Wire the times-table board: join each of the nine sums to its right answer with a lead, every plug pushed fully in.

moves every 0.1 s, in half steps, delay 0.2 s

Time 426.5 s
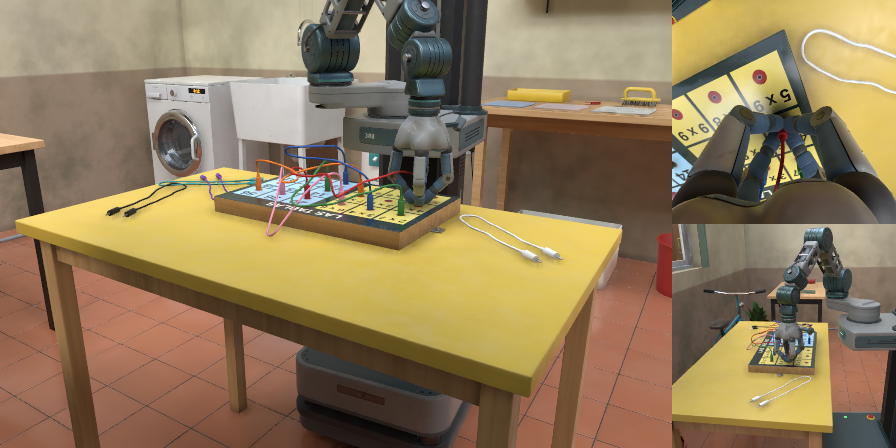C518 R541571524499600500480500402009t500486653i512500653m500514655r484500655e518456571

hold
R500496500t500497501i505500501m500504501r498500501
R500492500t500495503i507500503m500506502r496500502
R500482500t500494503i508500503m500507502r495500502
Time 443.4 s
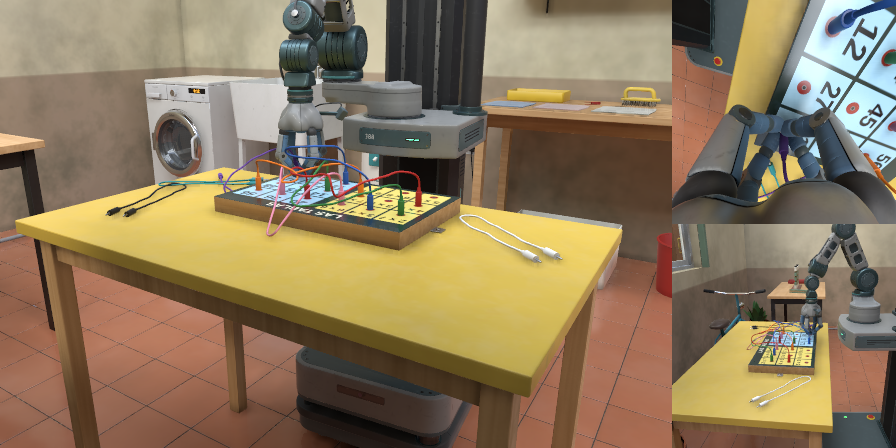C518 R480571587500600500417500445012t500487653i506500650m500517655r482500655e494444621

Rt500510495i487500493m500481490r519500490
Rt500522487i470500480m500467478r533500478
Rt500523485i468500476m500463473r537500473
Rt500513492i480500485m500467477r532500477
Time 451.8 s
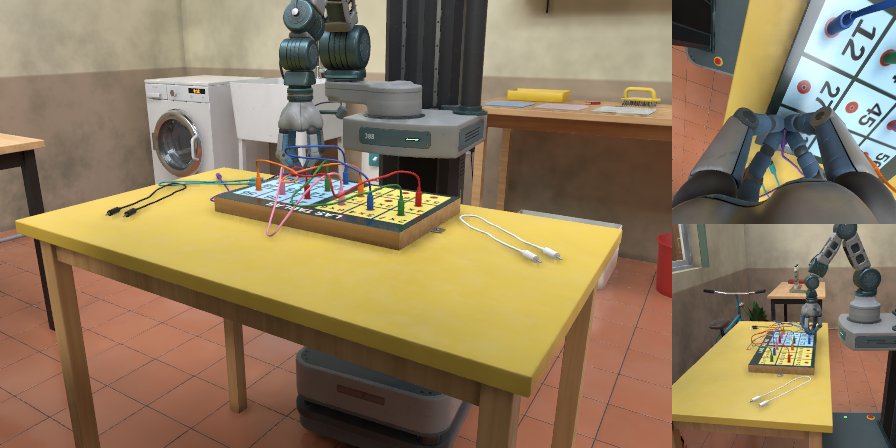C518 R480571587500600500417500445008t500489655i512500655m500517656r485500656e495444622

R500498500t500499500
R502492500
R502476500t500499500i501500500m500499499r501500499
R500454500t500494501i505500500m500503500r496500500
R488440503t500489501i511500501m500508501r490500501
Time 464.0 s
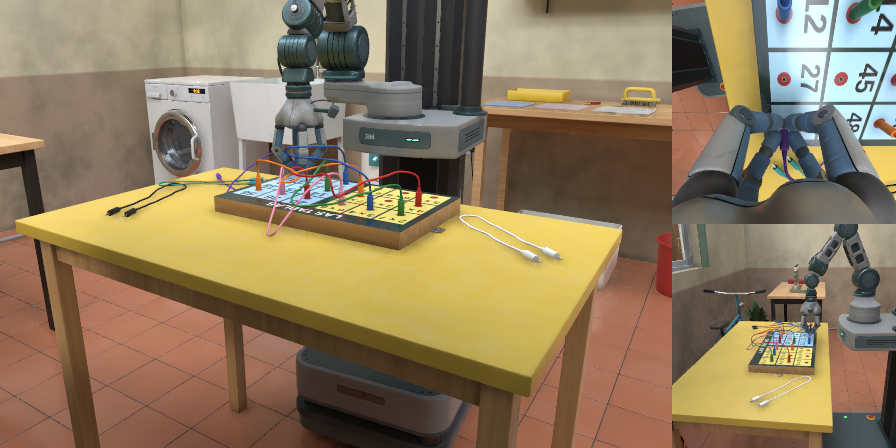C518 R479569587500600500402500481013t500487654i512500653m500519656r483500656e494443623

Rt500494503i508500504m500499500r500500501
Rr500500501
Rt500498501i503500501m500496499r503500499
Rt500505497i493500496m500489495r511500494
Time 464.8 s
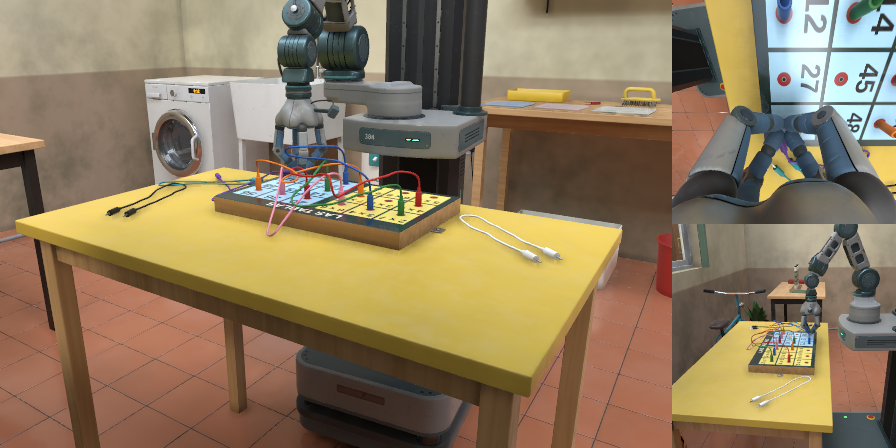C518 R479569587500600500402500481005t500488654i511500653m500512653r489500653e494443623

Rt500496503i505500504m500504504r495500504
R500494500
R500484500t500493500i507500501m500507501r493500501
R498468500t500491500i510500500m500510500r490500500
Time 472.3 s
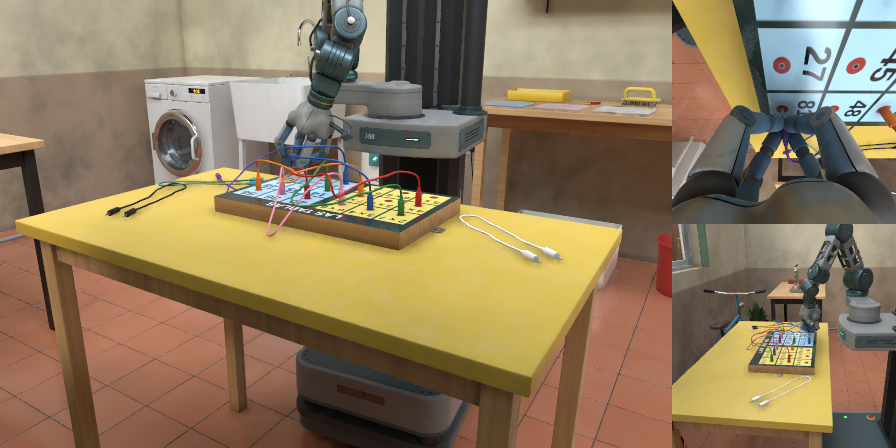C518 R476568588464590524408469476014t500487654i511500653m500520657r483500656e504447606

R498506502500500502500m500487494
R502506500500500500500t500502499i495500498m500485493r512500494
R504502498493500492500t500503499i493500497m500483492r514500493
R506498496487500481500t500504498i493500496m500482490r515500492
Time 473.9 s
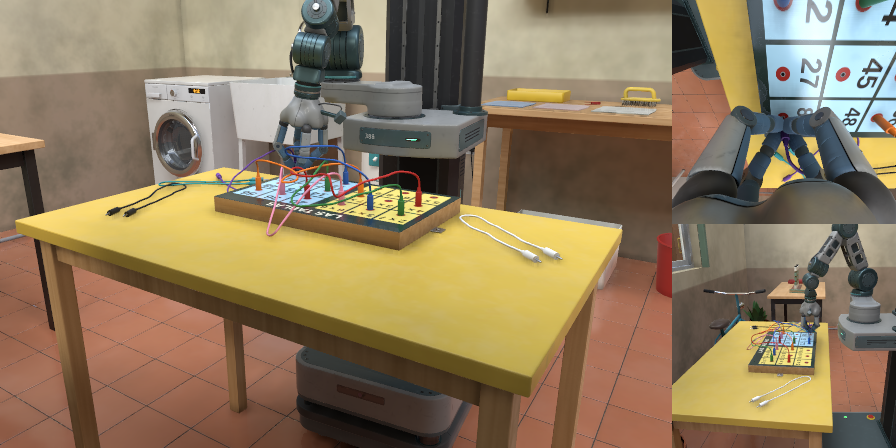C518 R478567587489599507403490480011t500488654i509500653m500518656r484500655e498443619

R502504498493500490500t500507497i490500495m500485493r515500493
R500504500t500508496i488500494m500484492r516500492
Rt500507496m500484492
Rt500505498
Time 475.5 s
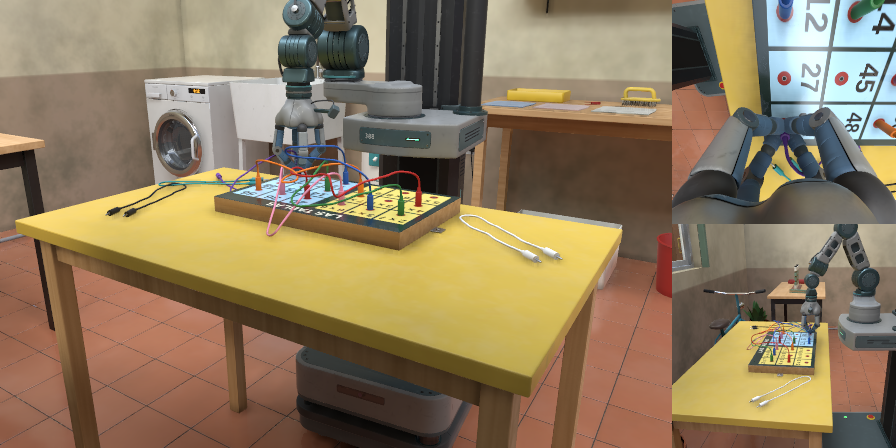C518 R479569587499600500402499480005t500492652i509500653m500516655r486500655e494443623

R498526500
R498528500
R498530500
hold
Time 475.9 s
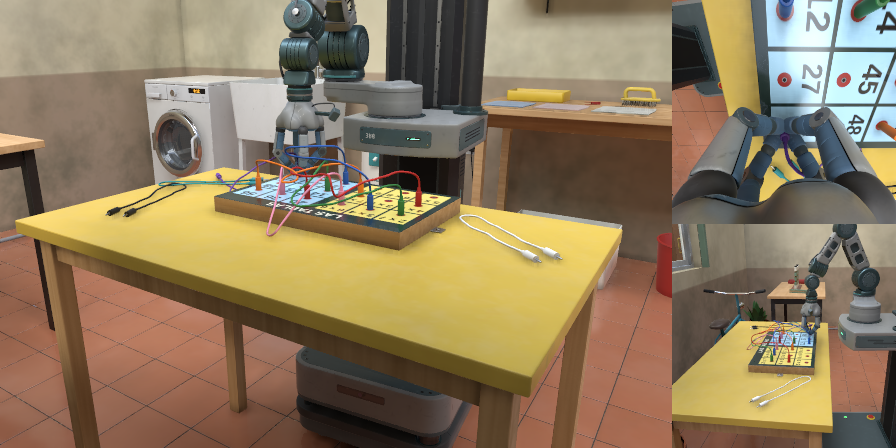C518 R479571587499600499402499480005t500492652i509500652m500515655r486500655e494444621

R498528502
R498520502
R498512502
R498506502
R498504500
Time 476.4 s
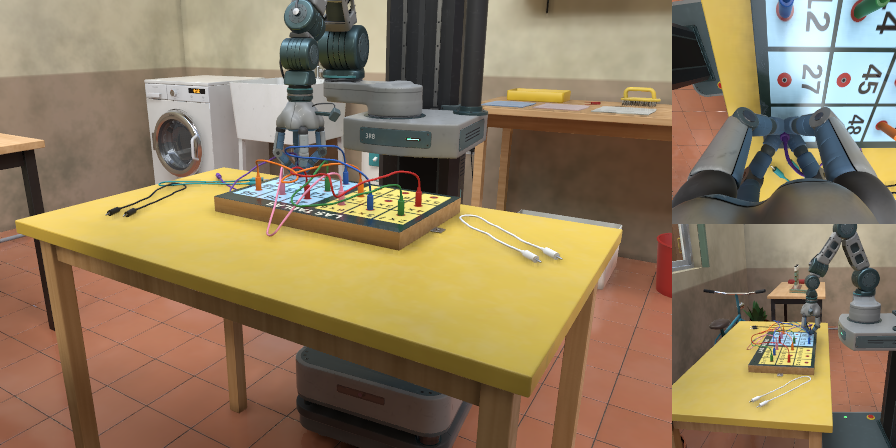C518 R479570587499600500402498480005t500492652i509500653m500515655r486500655e494444622

R498504500
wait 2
R498500500
R498498500
hold
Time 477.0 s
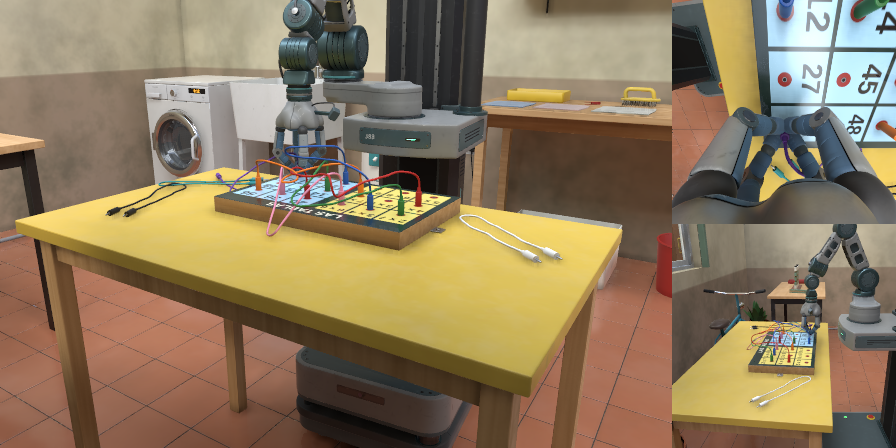C518 R479570587499600500402499480005t500492652i509500653m500516655r486500655e494444622

hold
R500500500t500514491i474500480m500467477r533500476
Rt500502498i489500492m500482489r517500489
Rt500488503i509500502m500502499r497500499
Rt500483505i516500505m500509502r489500502
Rt500482505i518500505m500511502r488500502
Rt500491503i512500504m500510503r489500503
R500498500t500498501i505500501m500504501r496500501
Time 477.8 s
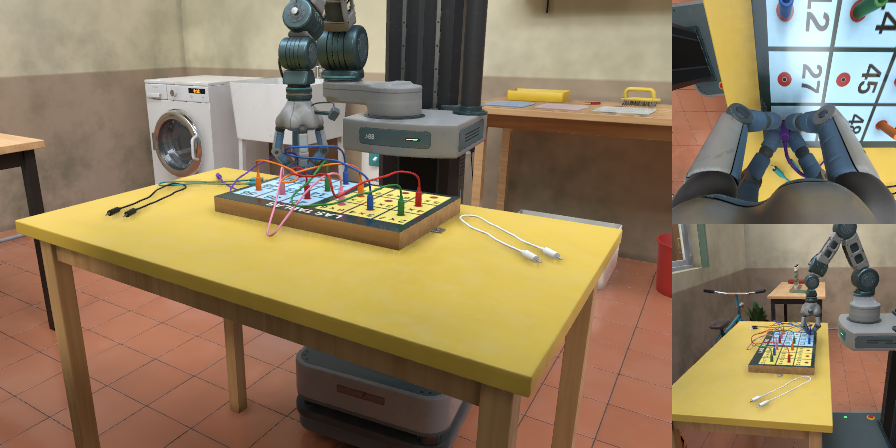C518 R479570587499600500402499480022t500479656i518500655m500520656r480500656e494443622

R500492500
R500482500i499500500m500499500r501500500
R500474500
R500476500
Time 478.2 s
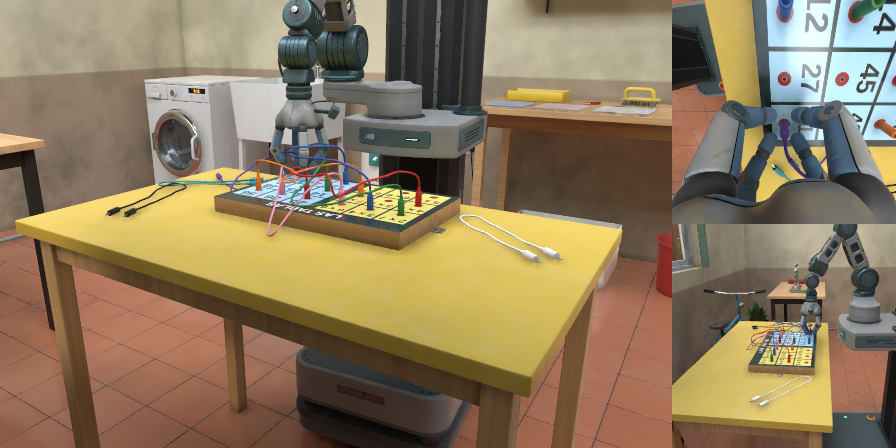C518 R479569587499600500402499480033t500474657i526500658m500526658r474500658e494443623

R500476500
R500456500
R498432500
R490418505
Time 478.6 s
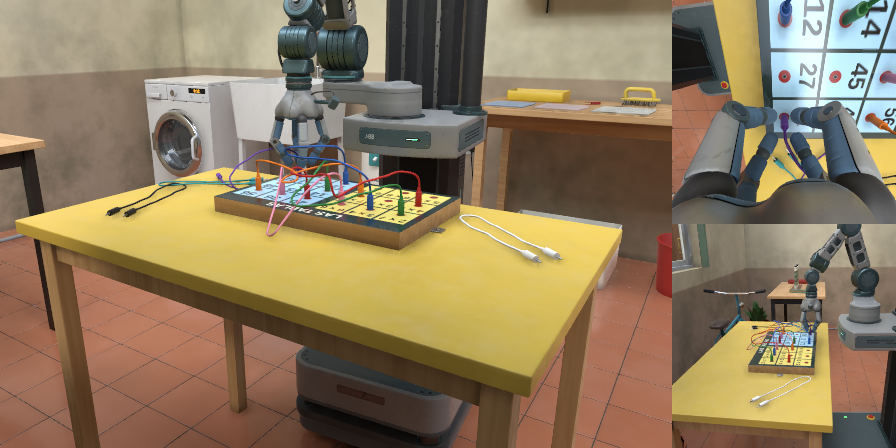C518 R479563587500600500402499480032t500474657i525500658m500526658r474500658e496441627

R477420510
R455440517502498500500
R438466526502496500500
R428492531502496500500
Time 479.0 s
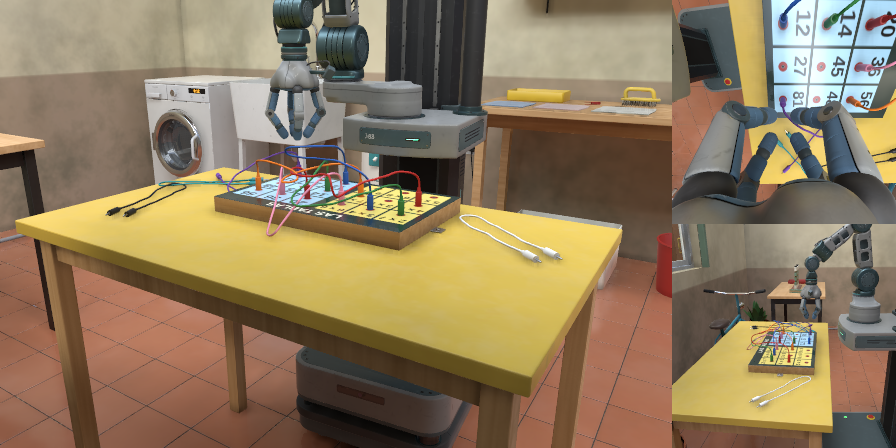C518 R476547588499600499402499480032t500474657i525500658m500526658r474500658e501438639

R424510531500496500500
R424532531500496500500
R424554531500496502500e452522473
R426572531500496502500e444530472
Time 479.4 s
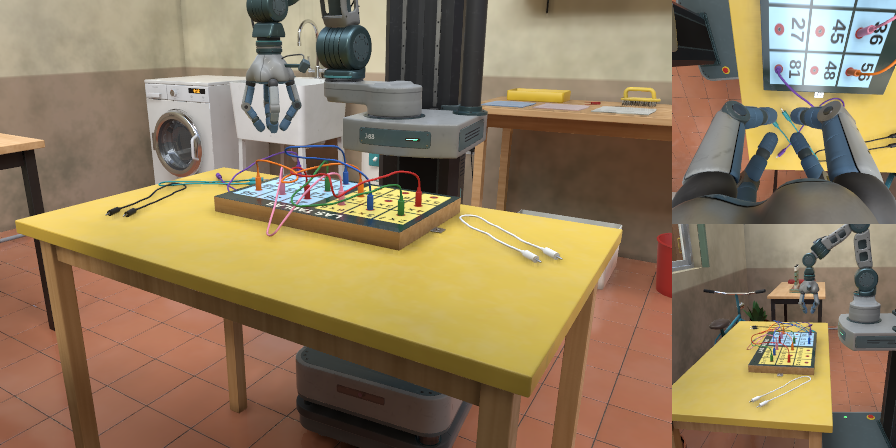C518 R460546595500600500403500477032t500474657i525500658m500526658r474500658e499438640

R432578531500496502500
R445576524500496502500
R463568515
R482544507
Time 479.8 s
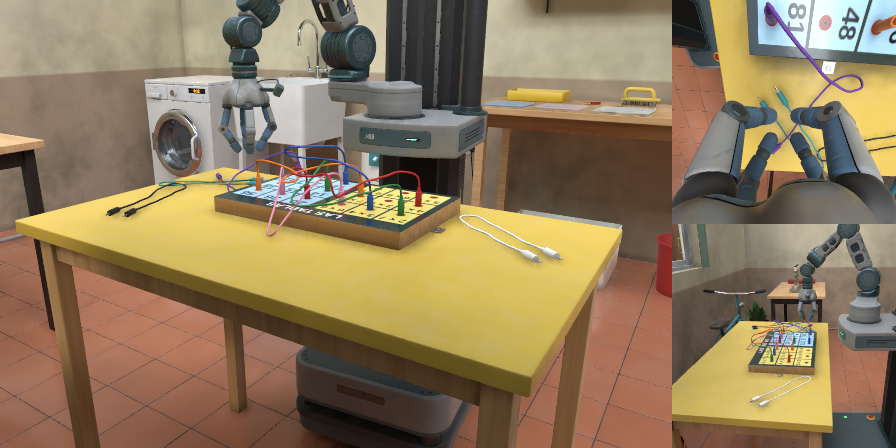C518 R445561601500600500404500474032t500474657i525500658m500526658r474500658e486444634

R494522502
R500508500
R500504500
hold
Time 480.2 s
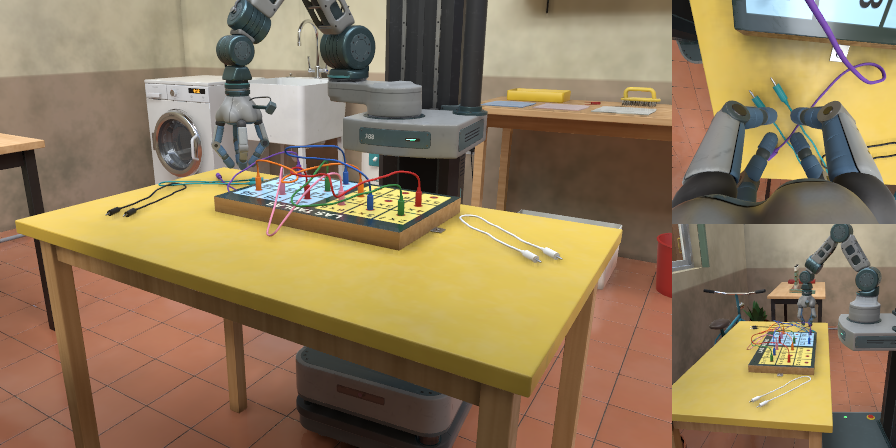C518 R442569603500600500404500473032t500474657i525500658m500526658r474500658e479448630

hold
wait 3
R508504495500498500500
R517506491
R531512484500498498500
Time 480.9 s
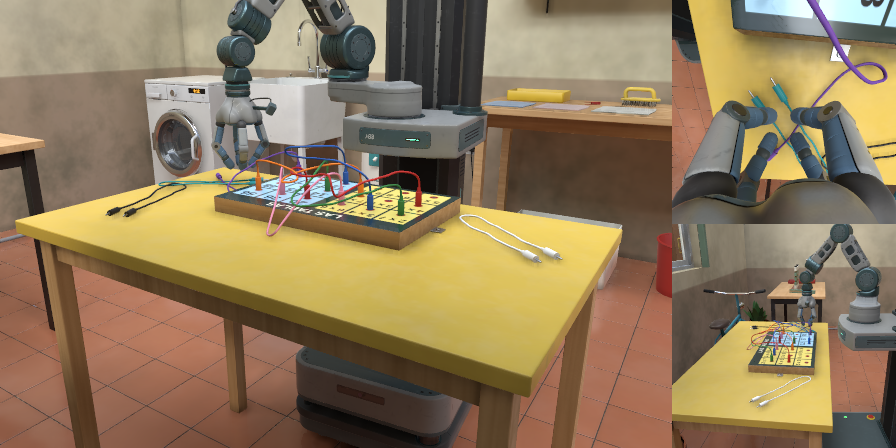C518 R442569603499600500404499473032t500474657i525500658m500526658r474500658e479448630

R541518479500496498500
R537526483
R525528488500498500500
R512524495
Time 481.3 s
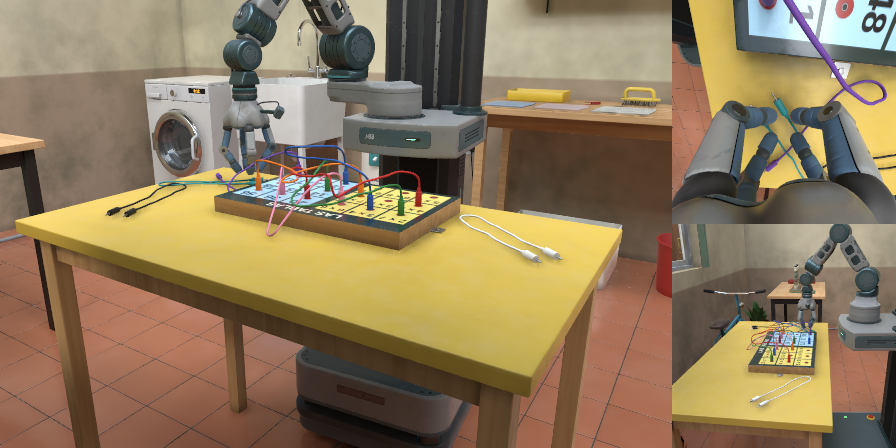C518 R449572599500600500404500471032t500474657i525500658m500526658r474500658e480449626

R504518498
R500514500
R500512500
R500512500
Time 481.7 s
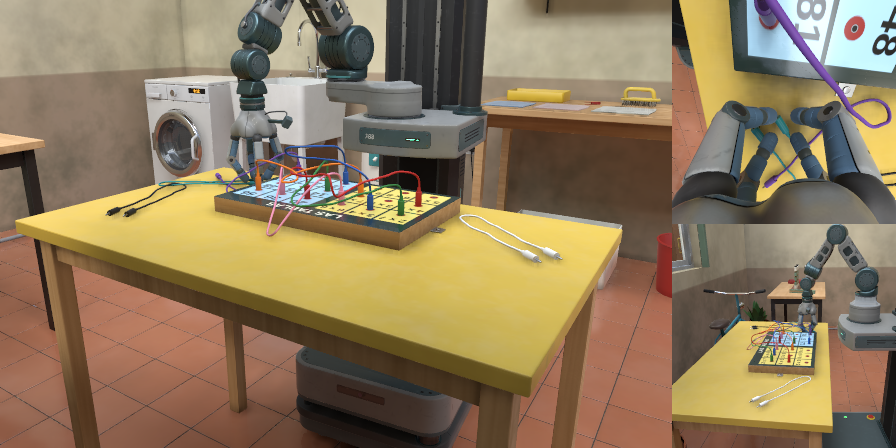C518 R451577598500600500405500470032t500474657i525500658m500526658r474500658e478450624

R498510500t500505500i495500500m500495500r505500500
hold
Rt500505500i495500500m500495500r505500500
R500500500t500505500i494500500m500494500r506500500
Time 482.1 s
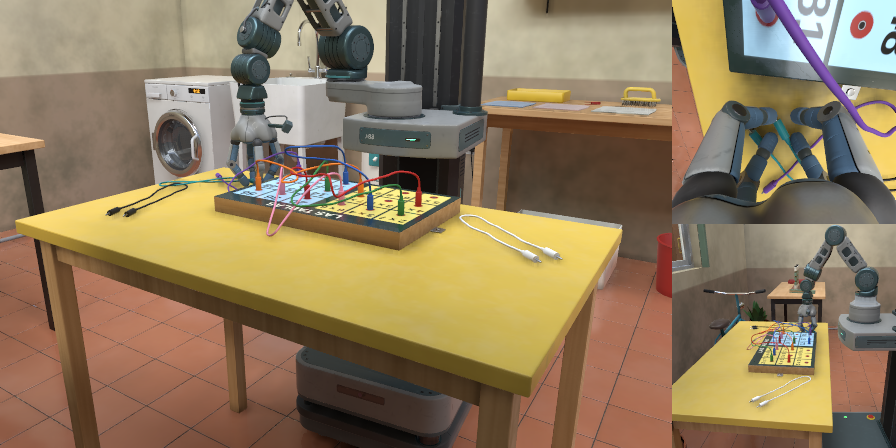C518 R451579598500600500405500470031t500475657i525500658m500525658r475500658e477452623

Rt500505500m500499500r501500500
R500500500t500505498i494500497m500492497r507500497
R500498500t500507495i489500493m500486492r514500492
R500492500t500509494i485500490m500481489r519500489
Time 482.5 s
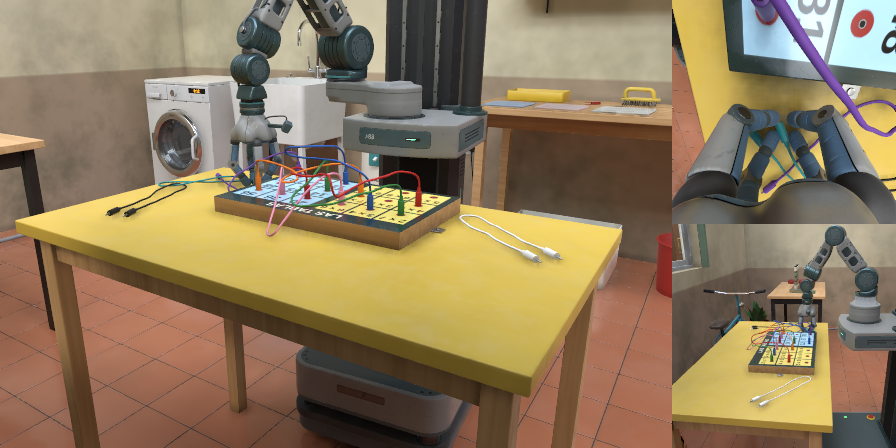C518 R451579598500600500405500470022t500480658i518500658m500521659r479500659e477451623

R502486500i488500493m500483491r517500491
R502484500t500504498i494500497
R500482500t500503499i495500498m500486493r515500492
R500480500
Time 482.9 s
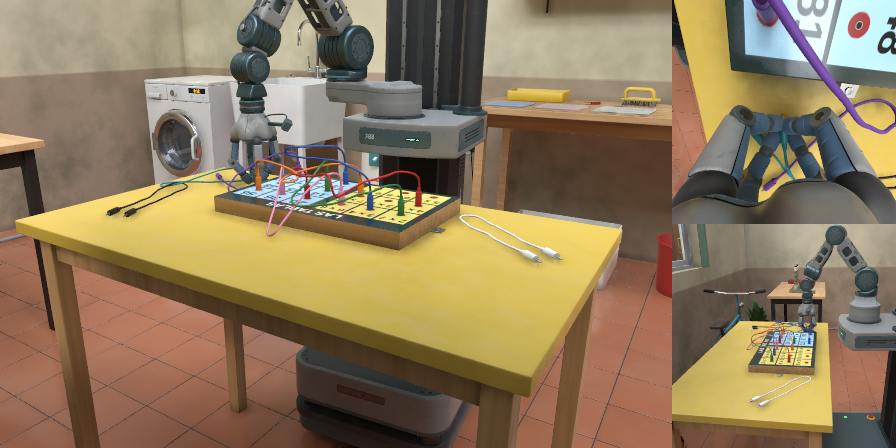C518 R451577598500600500405500470011t500488653i508500651m500517656r482500656e478450624

R500480500
R500488500t500503498i495500497
hold
hold
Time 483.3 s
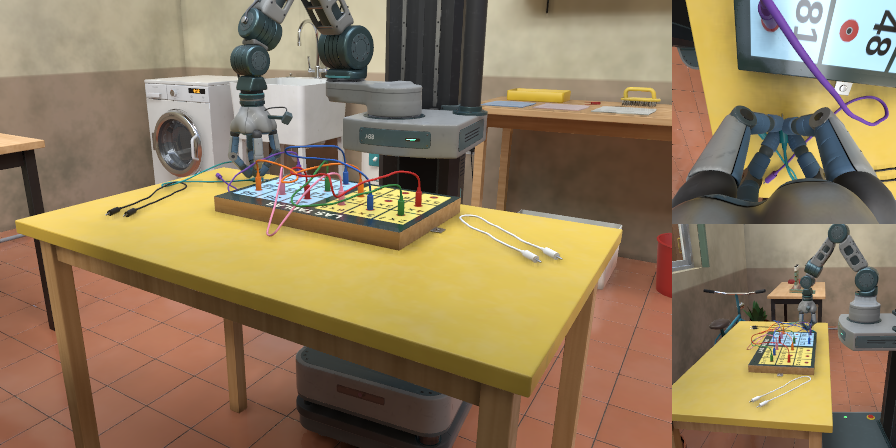C518 R451574598500600500405500470011t500487654i508500652m500517656r482500656e480448626

Rm499486493
Rm500485492
Rr516500492
hold
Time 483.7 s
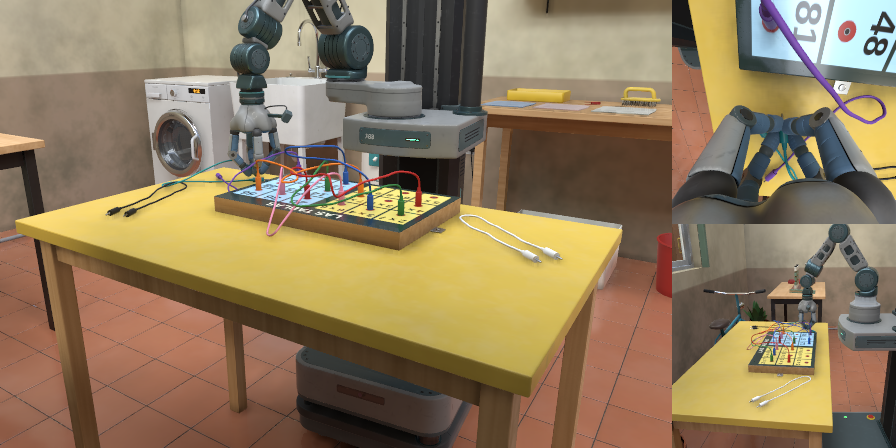C518 R451573598500600500405500470011t500487653i508500652m500517656r482500656e480448626

hold
R500492500
R500480500
R502456498500500502500
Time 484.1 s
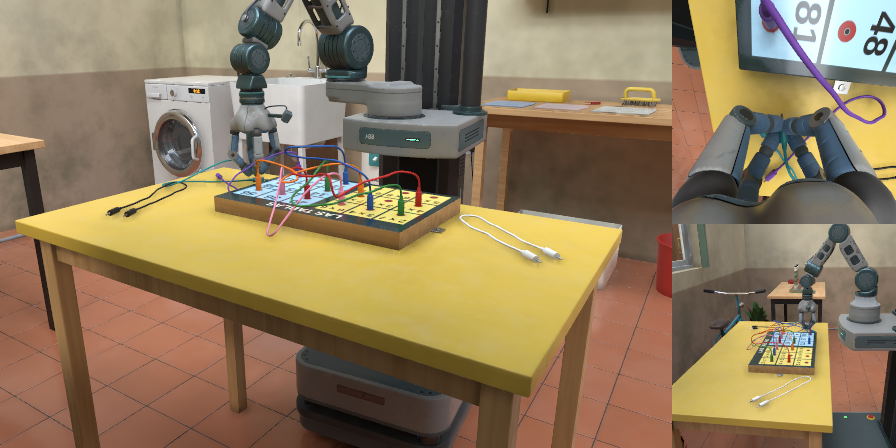C518 R451573598500600500405500470010t500487653i508500652m500517656r482500656e480448626

R503434492502500504500
R513416481505502508500
R524410466509502511500
R531410456513504517500
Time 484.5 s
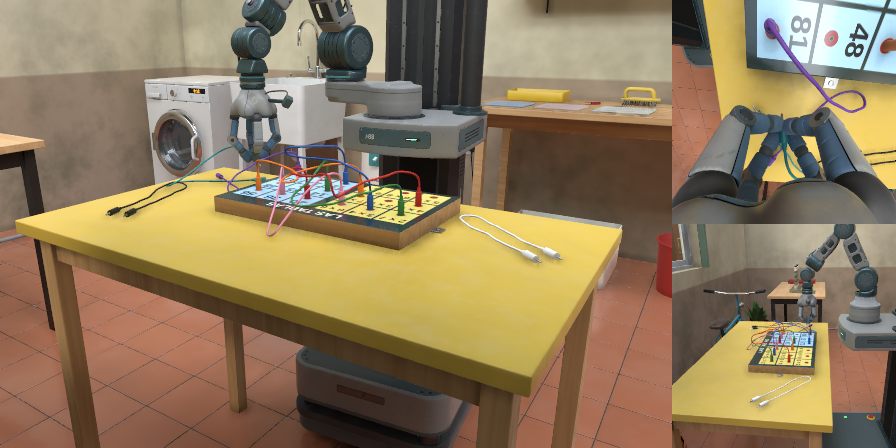C518 R451562597498600501404498471010t500487653i508500652m500517656r482500656e485444630

R535418448515506521500
R536440445516508523500
R536464445514506523500e513504461
R536488445514506523500
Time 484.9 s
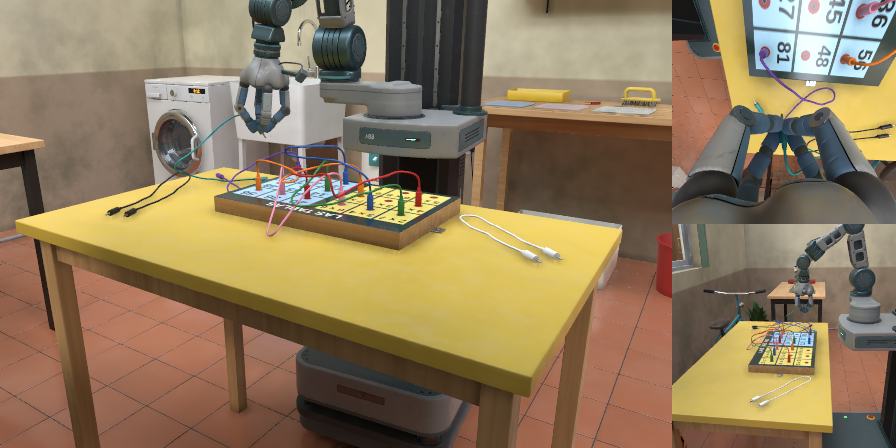C518 R458544588485598509404488473010t500487653i508500652m500517656r482500656e496439633

R537506447514506523500
R531530450513506521500
R527548458511504517500
R518564473507502512500
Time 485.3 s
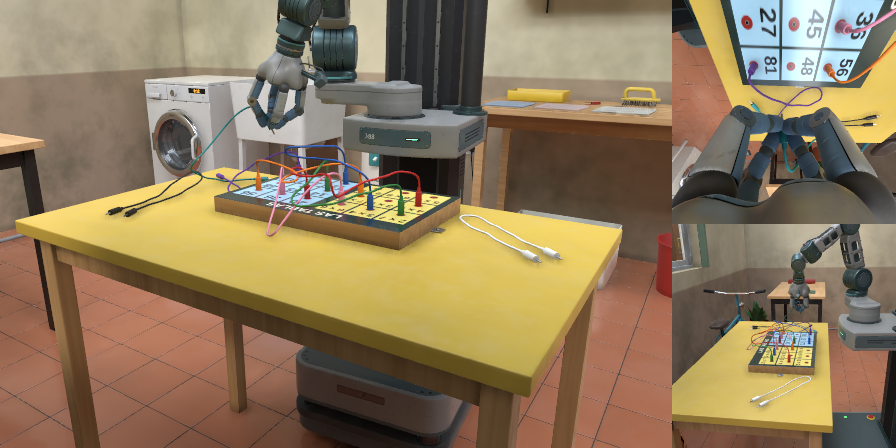C518 R465544576468592521407473476010t500487653i508500652m500517656r482500656e498441617

R509574485502502506500
R504572496500500502500
R502562500
R500542502m500487493
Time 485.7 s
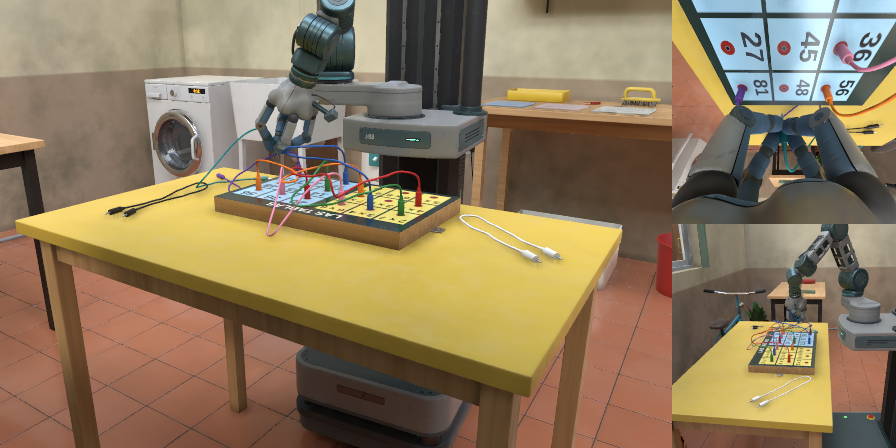C518 R468558572463590525408469476010t500487653i508500652m500516656r482500656e500447601

R500522500r516500491
R500508500
R500502500
hold
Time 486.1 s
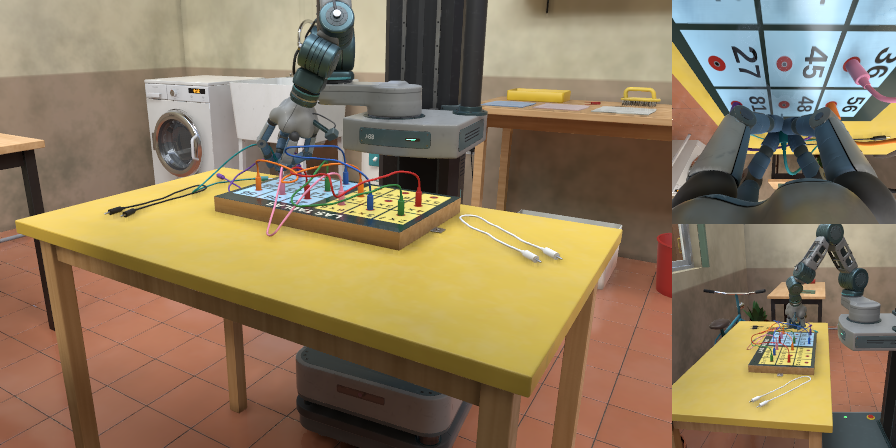C518 R468564572463590525408469476010t500487653i508500652m500516656r482500656e500449598

hold
R500500500
hold
Rm499487493
Rm499487493
Rm499487493
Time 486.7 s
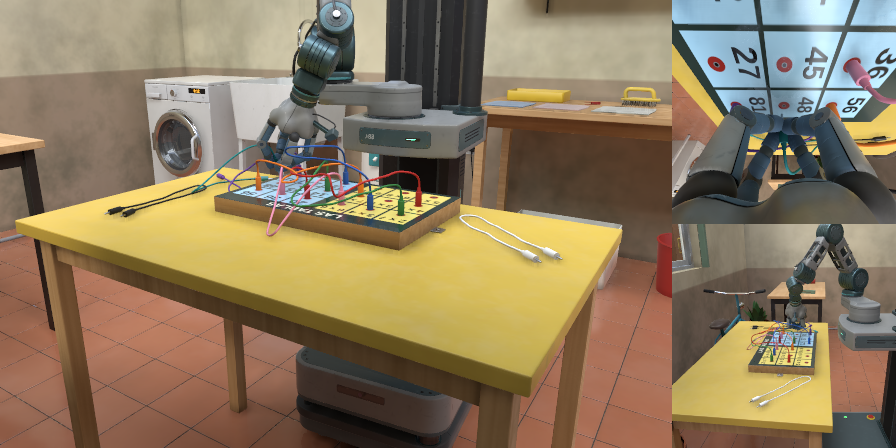C518 R468565572463590524408469476010t500487653i508500652m500516656r482500656e499449598

Rm499487493r516499491
R500502500m499487493r516499491
R500510496m499487493r516499491
R501516492m499487493r516499491
R500516494m499487493r516499491
R496512500m499487493r516499491
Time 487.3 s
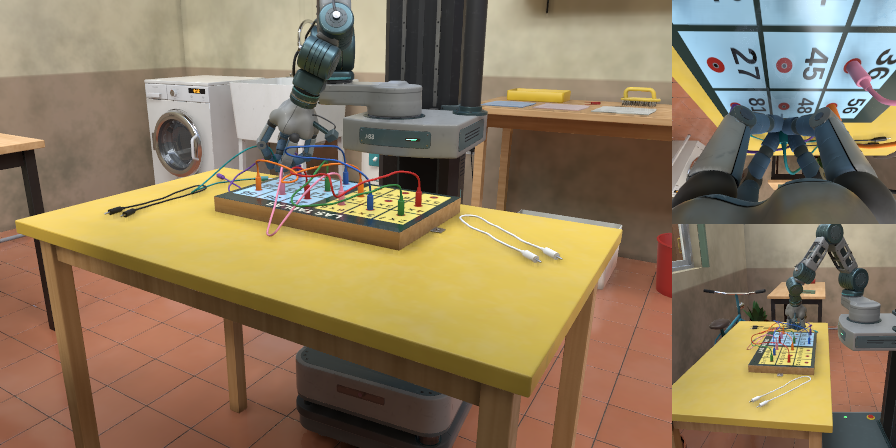C518 R468565572463590524408469476010t500487653i508500652m500516656r482500656e499450597

R494510504m499487493r516499491e500510504
R492510507m499487493r516499491e498508502
R494508504m499487493r516499491e498504500
R494508504m499487494r516499492
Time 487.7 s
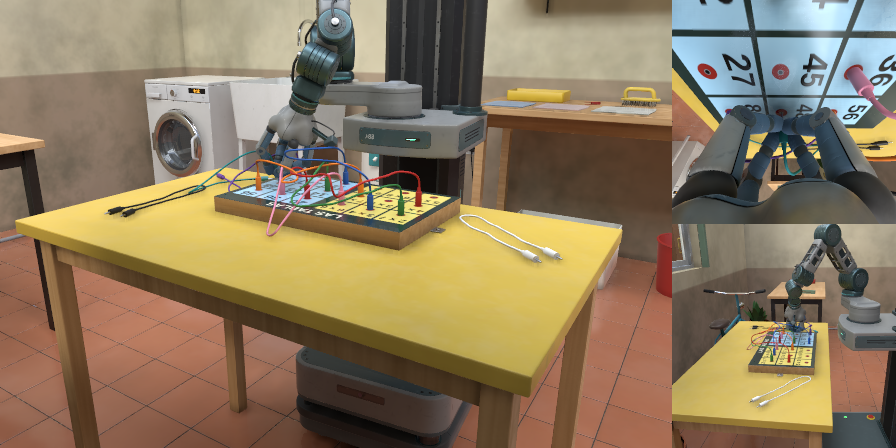C518 R467568572463590524408469476010t500487653i508500652m500516656r482500656e499452595

R498510504m499487493r516499491
R500510502500500498500m499487493r516499491
R502504500493500490500m499487493r517499491
R504502500487500483500m499487493r516499491
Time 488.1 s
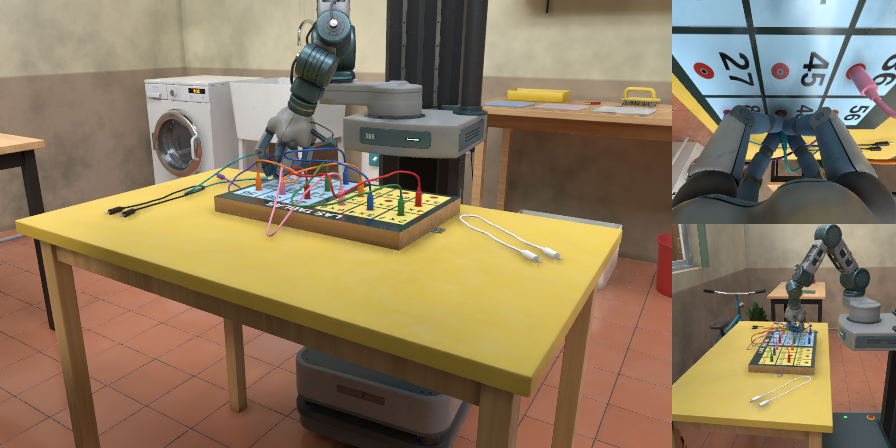C518 R467569572463590524408469476010t500488653i508500651m500516656r482500656e499452595

R504500500482500473500m499487493r516499491
R506500498480500469500m499487494r516499492
R506500498486498477500m500487493
Rm500487493r515500493
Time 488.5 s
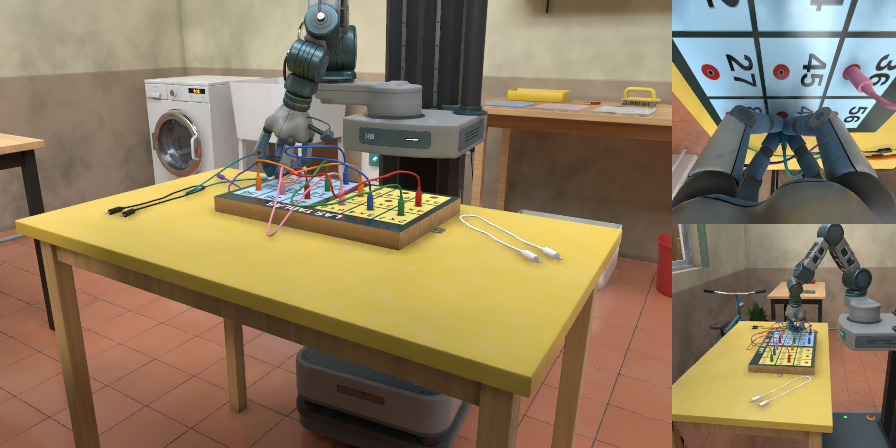C518 R467569572474595517405478479010t500487653i508500651m500516656r482500656e496450602

hold
hold
hold
hold
